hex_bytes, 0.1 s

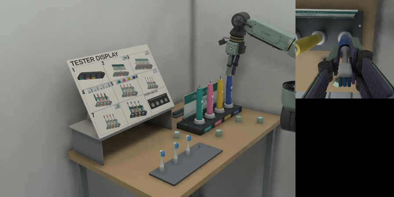R 380 377 1504, -13 98 12, 67 0 74, 14. Base. Camera 1442, -1 31 95, 100 4 0

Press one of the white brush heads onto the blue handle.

8048017E6800800800FFD800800800
